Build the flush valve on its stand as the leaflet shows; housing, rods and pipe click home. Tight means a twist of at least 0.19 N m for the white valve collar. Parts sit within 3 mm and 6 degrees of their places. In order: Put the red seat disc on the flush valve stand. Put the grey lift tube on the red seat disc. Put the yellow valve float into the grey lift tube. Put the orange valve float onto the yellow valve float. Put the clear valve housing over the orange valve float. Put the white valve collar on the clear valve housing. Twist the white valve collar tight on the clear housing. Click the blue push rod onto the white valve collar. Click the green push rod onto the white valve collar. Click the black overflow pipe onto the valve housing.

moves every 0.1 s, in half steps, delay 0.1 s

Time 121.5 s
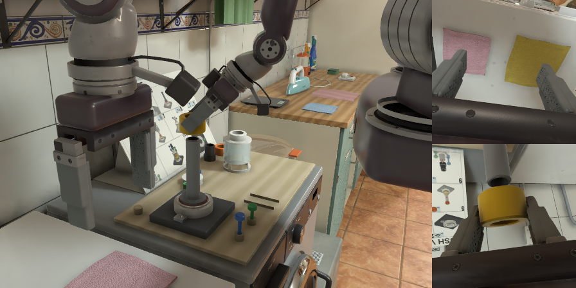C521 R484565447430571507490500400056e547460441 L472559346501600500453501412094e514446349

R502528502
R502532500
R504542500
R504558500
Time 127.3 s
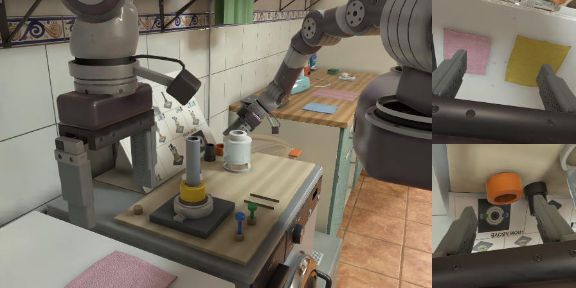C521 R510610548429570499501500400075e571517507 L472558347501600500453500412094e514446349

hold
hold
R494510496
R484524496
R480530496
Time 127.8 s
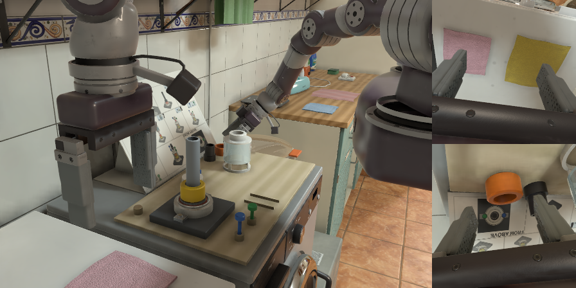C521 R509612548429570499501500400075e570521506 L472558347501600500453500412094e514446349

R480528496
R484522496
R490516498
R496508500
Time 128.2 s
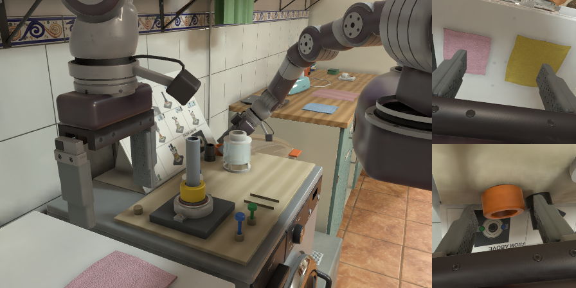C521 R505617547429571499501499400075e569529504 L472559347501600500453500412094e514446349

hold
hold
R502496498502500500460
R502496498500500500460
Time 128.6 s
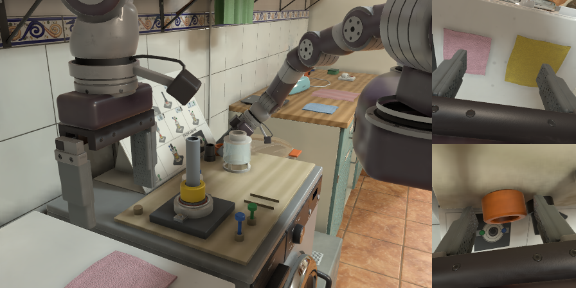C521 R504618548429570499501500400075e569529504 L472558347501600500453500412094e514446349

R500498498500500500460
R502498498500500500460
R502498498500500500490
R502498498500500500490
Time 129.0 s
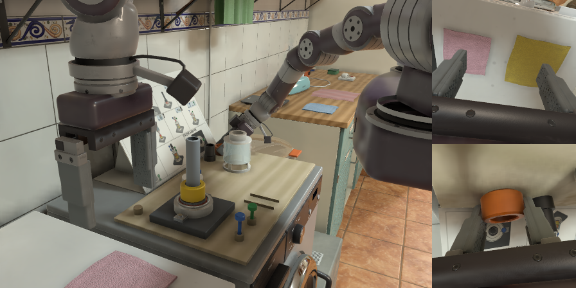C521 R504618547429571499501500400049e569529504 L472559347501600500453500412094e514446349

R500498498500500500490
hold
hold
R502498498
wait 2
R502470498500504500500
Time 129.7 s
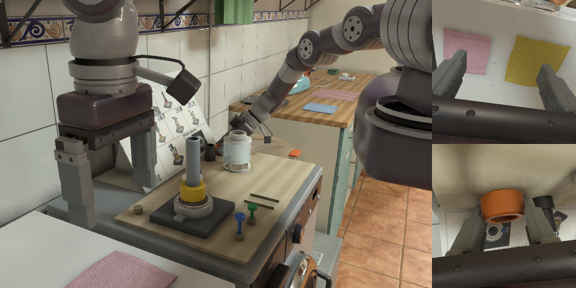C521 R504618547429571499501500400049e569529504 L472559347501600500453500412094e514446349

R502438498500508500500
R500406500500512500500
R500392492500516500500
R494390470500516500500
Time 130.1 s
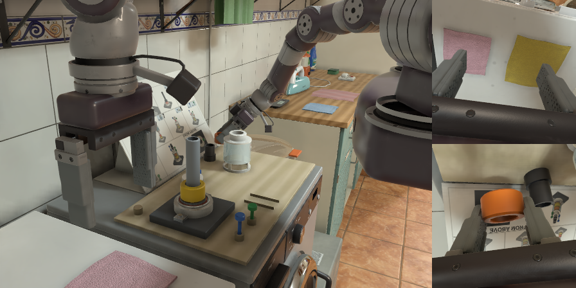C521 R504602548429570506492501400049e567507506 L472558347501600500453500412094e514446349

R490402442498514500500
R486422418498510500500
R484438404500508498500
R481452394
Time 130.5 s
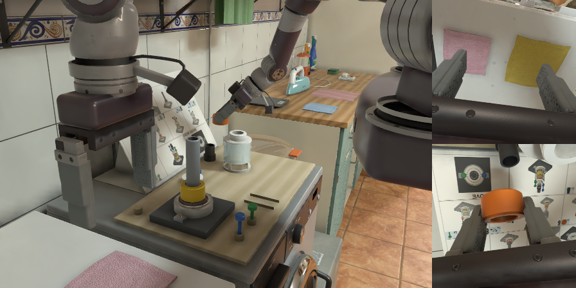C521 R502585533430570513482501402049e562485497 L472559347501600500453500412094e514446349

R481460390498502500500
R481464390
R479464390
R479464388500498500500
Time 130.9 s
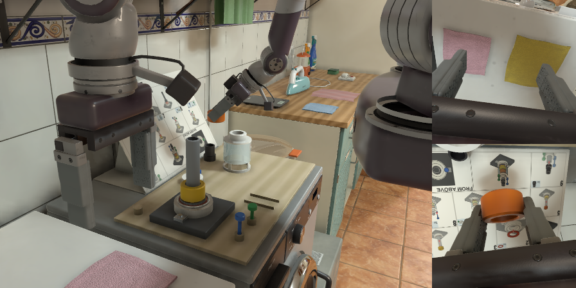C521 R498578511431571514481500402049e557473484 L472559346501600500453500412094e514446349

R481466388
R481466390500496500500
R481464390500494500500
R479464390500494500500
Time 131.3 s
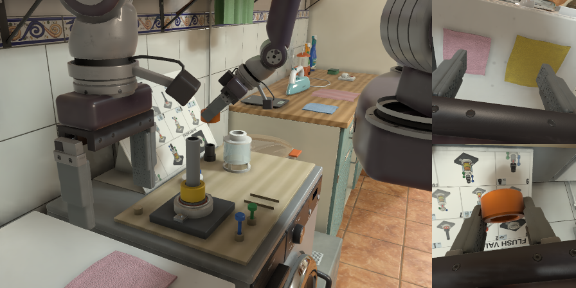C521 R493571488431571513482501402049e553464468 L472559346501600500453501412094e514446349

R481466388500494502500
R481470388498494502500
R481474388498494500500
R479482392500492500500e484482428 Le502500500
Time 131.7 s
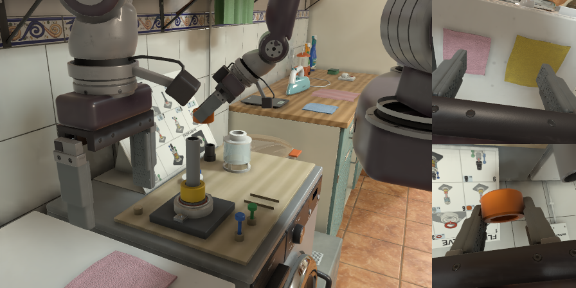C521 R489565465430571510486500401049e551459452 L472559346501600500453501412094e514446349

R481490398500492500500
R486496420
R492498446498494502500
R498498474
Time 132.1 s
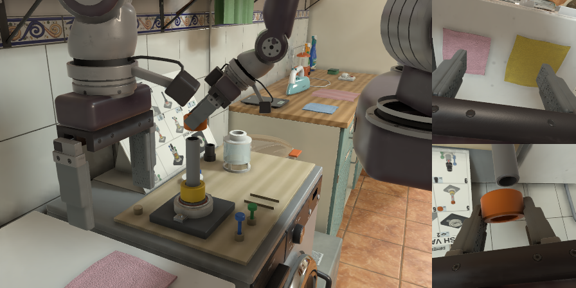C521 R486564447430571508490500401049e549457441 L472559346501600500453501412094e514446349

R502498494500498500500
hold
hold
hold
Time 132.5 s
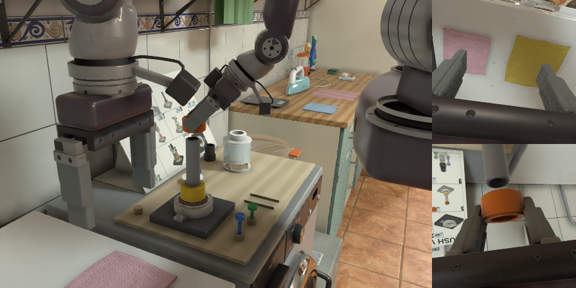C521 R486564446430571507491500400049e549457440 L472559346501600500453501412094e514446349

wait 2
R506498502
hold
R504498502
hold
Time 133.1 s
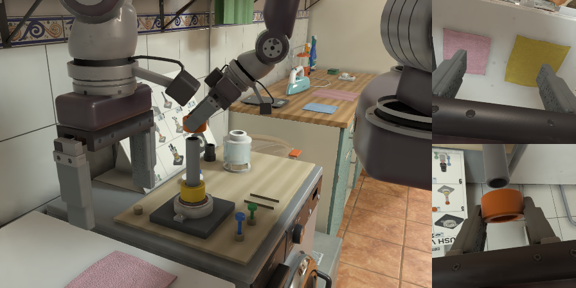C521 R486564447430571507490500400049e549457441 L472559346501600500453501412094e514446349

hold
R500500504
R496504506
R498514504
R502524502
R502528500
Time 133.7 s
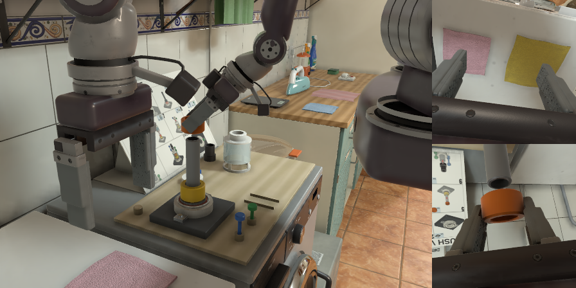C521 R485566447430571507490500400049e547460441 L472559346501600500453501412094e514446349

R502532500
R504540500
R506552500
R504572502
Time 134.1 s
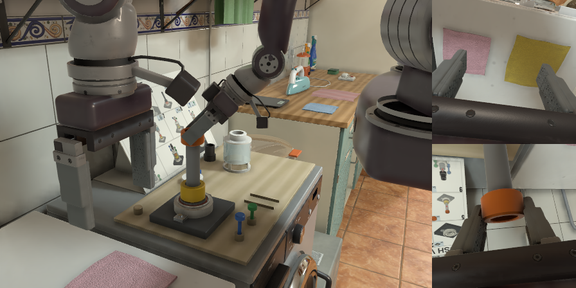C521 R485574447430571507490500400049e542468442 L472559346501600500453501412094e514446349

R504588502
R504582500
R504566500
R506544500
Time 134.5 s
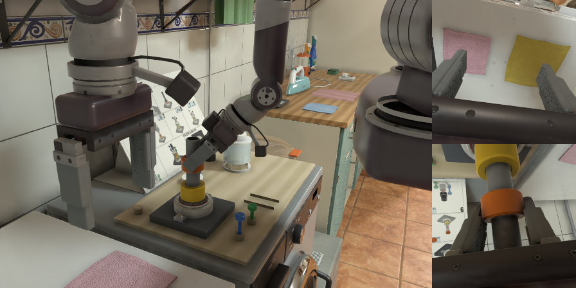C521 R485591447430571507490501400049e536483442 L472559346501600500453501412094e514446349

R506526500
R504512500
hold
hold
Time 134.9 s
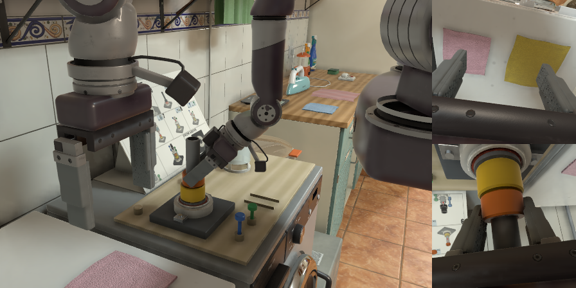C521 R485597447430571507490501400049e535487442 L472559346501600500453501412094e515446349

hold
R502498502500500500520
hold
hold
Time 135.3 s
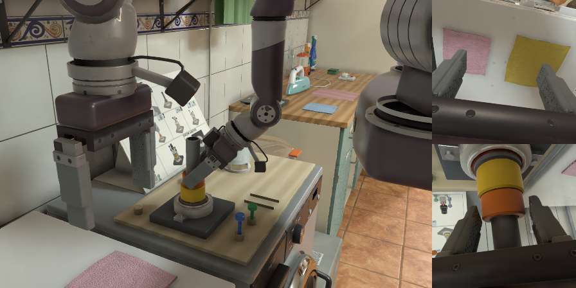C521 R485597447430571507490501400069e535487442 L472559346501600500453501412094e514446349

hold
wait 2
R526494498
R552490496
R568488494498500502500
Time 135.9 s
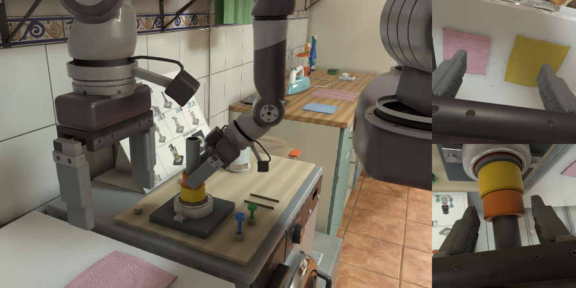C521 R490596447430571507490501400069e536486442 L472559346501600500453501412094e514446349

R570488498500500500500
R564490516502502494500
R554490538504506488505
R540490570508508478500
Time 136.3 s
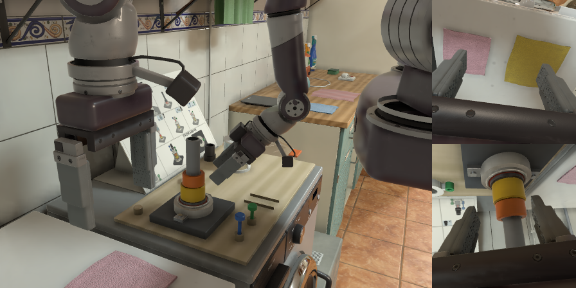C521 R503594450433574509489502401074e539482445 L472559346501600500453501412094e514446349

R530488596510508470500
R525486610508508466500
R527484612506510464500
R527482612504508464500
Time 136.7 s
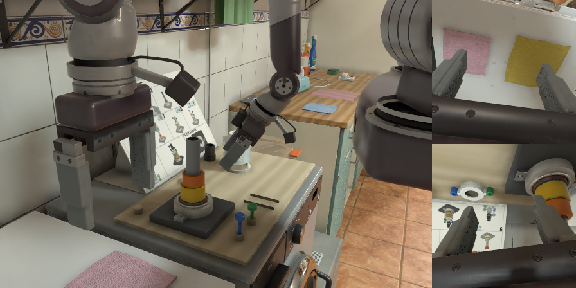C521 R508592471452586517485510402074e544473458 L472559346501600500453501412094e514446349

R527482612500506464500
R525482610496504464500
R525482610494502464500
R525484608490500466500
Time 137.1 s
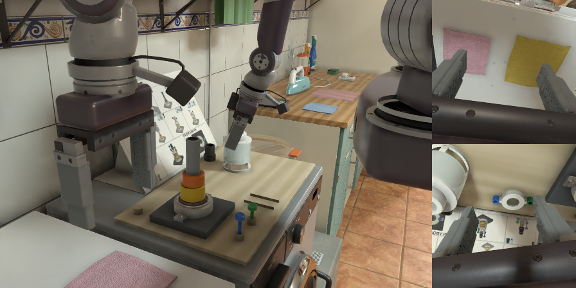C521 R512588493475596515485512402074e549468471 L472559346501600500453501412094e514446349

R527488606486496468500
R525496602484496472500
R522506592486496476500
R518512570490498482500
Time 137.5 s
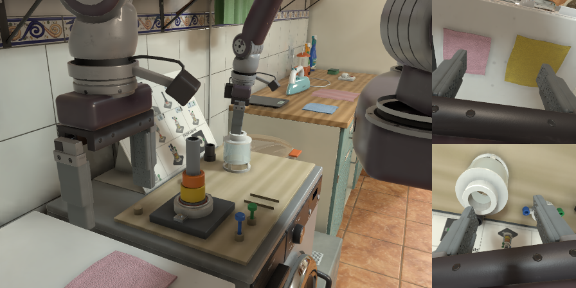C521 R517588514494600504489503401074e552475483 L472559346501600500453501412094e515446349

R514514544492498488500
R508510520
R504502506500500498500
R502498500
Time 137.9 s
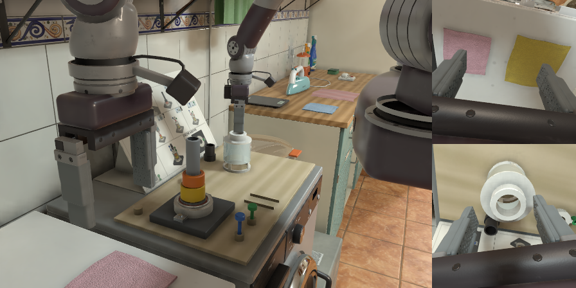C521 R518590520500600500490500400074e552480487 L472559347501600500453501412094e515446349

hold
hold
hold
R500498500
R500498498
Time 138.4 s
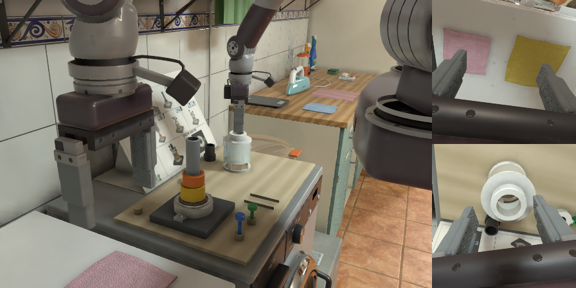C521 R518590520500600500490500400074e552480487 L472559347501600500453501412094e515446349

hold
hold
hold
R498518496
R496534492
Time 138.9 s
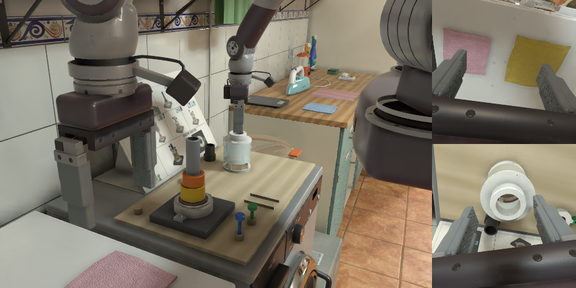C521 R518590520500600500490500400074e551481487 L472559346501600500453501412094e515446349

R498536492
R500526496
R504514498
hold
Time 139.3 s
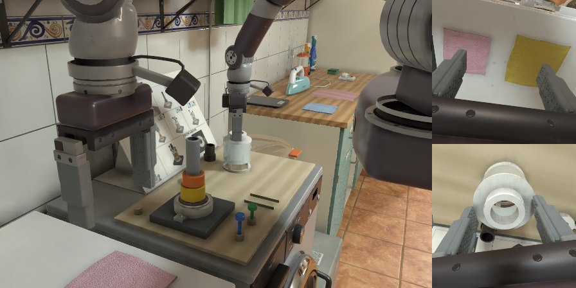C521 R517597519500600500490500400074e550486488 L472559347501600500453501412094e515446349

R502498500
R502498498500500500460
R502500498500500500460
R502498500500500500460
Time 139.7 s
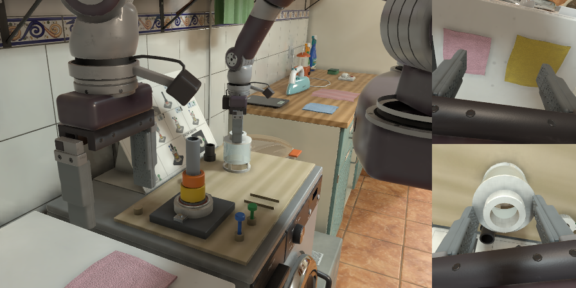C521 R517597518500600500490500400051e550486488 L472559346501600500453501412094e515446349

R502498500500500500490
R502498500500500500490
R502500500500500502490
hold
hold
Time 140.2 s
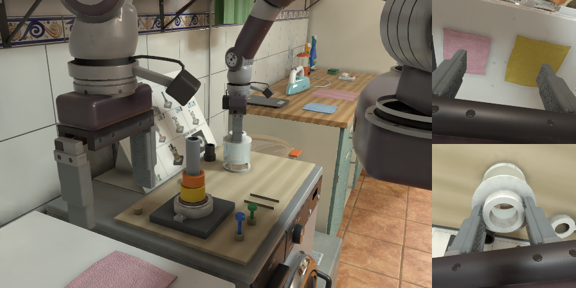C521 R517597519500600500490500400051e550486488 L472559346501600500453501412094e515446349

hold
hold
hold
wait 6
R502472500 L502506518500498512500
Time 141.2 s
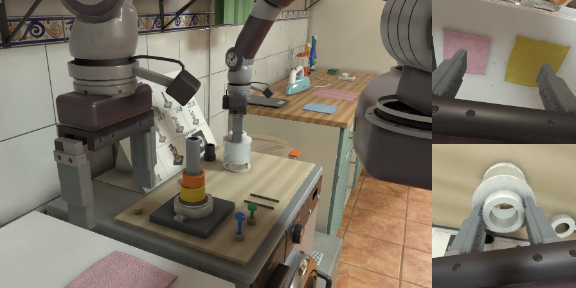C521 R517597519500600500490500400051e550486488 L472559346501600500453501412094e514446349

R502444500 L502514536502494522500
R502414500500500500500 L504520554504492530500
R502400496 L506522558504490534500
R496408484 L506520556506492534500
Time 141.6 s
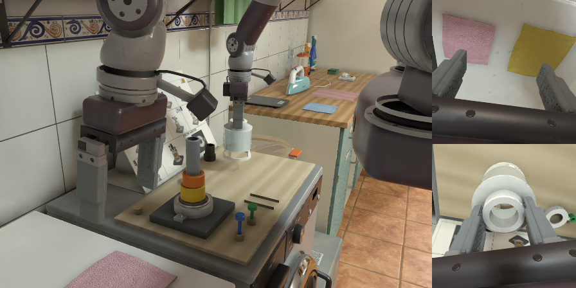C521 R517582518499600500490500400051e553474485 L472563356482598500459493409094e517446354

R490424474 L504516554512494528500
R486434464 L502516552514494526500
R478436446 L502518560516494528500
R470438426 L506522568520494532500
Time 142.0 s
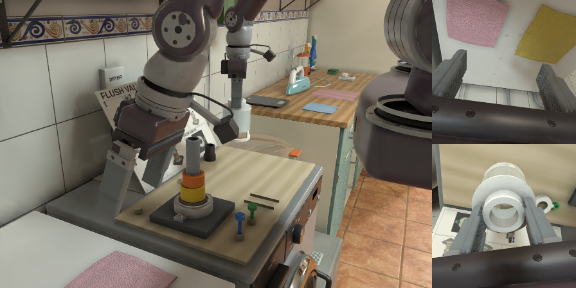C521 R514568511500600500490500400051e554463478 L472567367463593507465492407094e518448359

R466444412 L508522568524494532500
R466450408 L508518566526498530500
R464454406 L508516558520512524500
R462456406500500500500 L508514550514526518500
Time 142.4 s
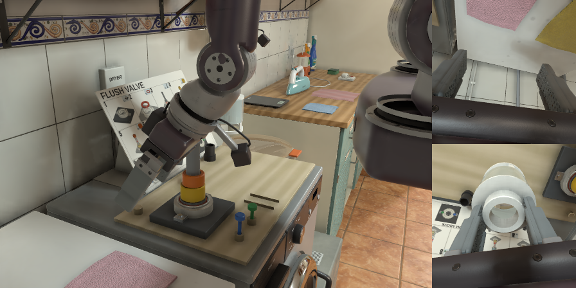C521 R506557493500600500490500400051e553455465 L473571381445581519466499406094e516456366

R462458404 L508512546510534514500
R462458404 L508510544508538514500
R462458404 L510512542508538512500
R462458406 L510512544510538512500
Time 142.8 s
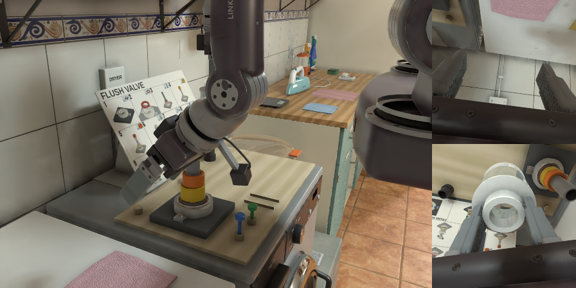C521 R498549473500600501490501400051e552451454 L474574390445574538443500418094e512462366

R462460406 L512512544510538512500
R462468404 L512512544512538510500
R464496410 L512512542512538510500
R468526420 L514512542512538510500
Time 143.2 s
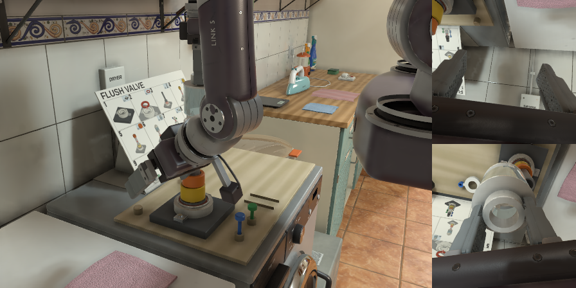C521 R490544453500600501490501400051e549450444 L476577399452567557424500435094e507469365

R482558450 L514512542512538508500
R494576478 L512514542514538508500
R500584496 L512516542514538508500
R502582500 L512518540514538506500
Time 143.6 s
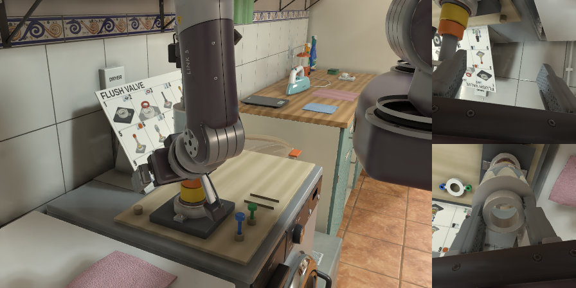C521 R487558446500600500490500400051e542458441 L478581408466558574409500458094e501477364

R504566500 L512518538514538504500
R504546500 L512520536516536504500
R504522500 L510522534516536504500
L510524534516536502500
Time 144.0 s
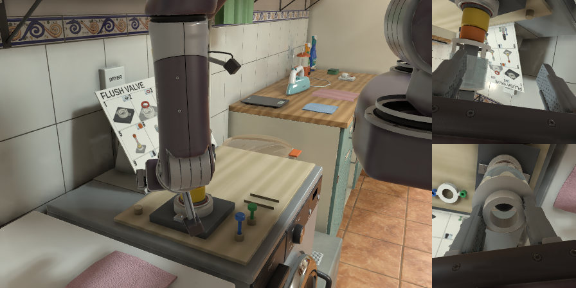C521 R487569446500600500490500400051e539464442 L480585415485549586401501483094e496488364

R504500502 L508524532518536502500
L506526530518536502500
Re498506502 L504530528516536500500e436564516
R502498500 L504532528516536498500
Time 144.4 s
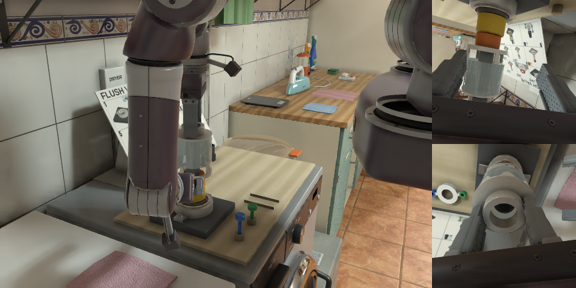C521 R488569447500600500490500400051e539464442 L480591422508538592400500508094e488500366

L506536526518536498500
L504532522516532498500
L502522516512524498500
L502514510508516498500
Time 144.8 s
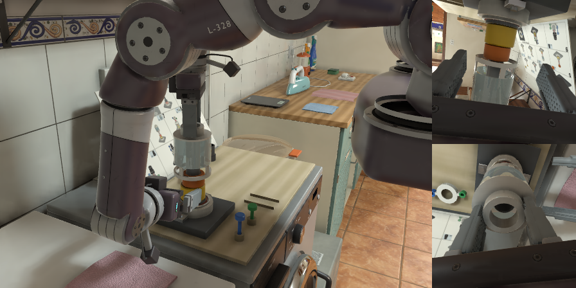C521 R487569447500600500490500400051e539464442 L480598426530527591405501531094e485516369

L502506506
hold
hold
hold
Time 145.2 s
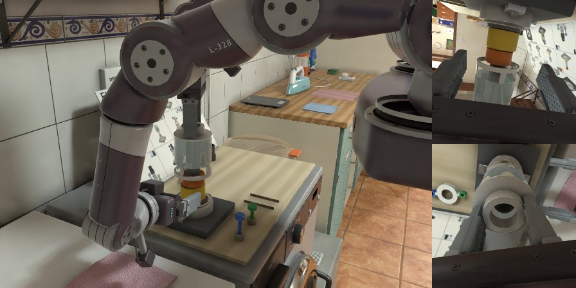C521 R487569447500600500490500400051e539465442 L480599427533526591406501534094e485519369

hold
hold
R504496502 L504498500
hold
hold
R504498500
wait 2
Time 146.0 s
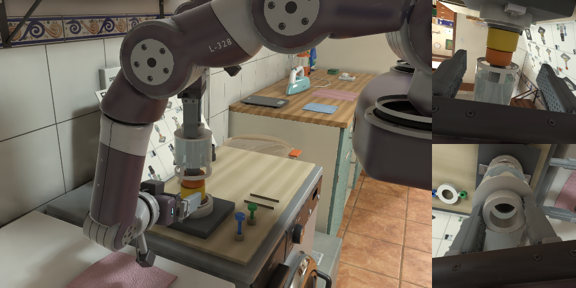C521 R488569447500600500490500400051e539464442 L480599427533526591406500534094e485519369

R502498498
R502500496
R502506498
R502514500
R504520500
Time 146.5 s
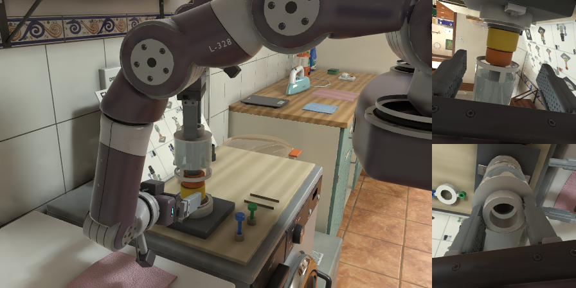C521 R487571446500600500490500400051e538466441 L481599427533526591406500534094e485519369

R504522500
R504528500
R502534500
R504542500
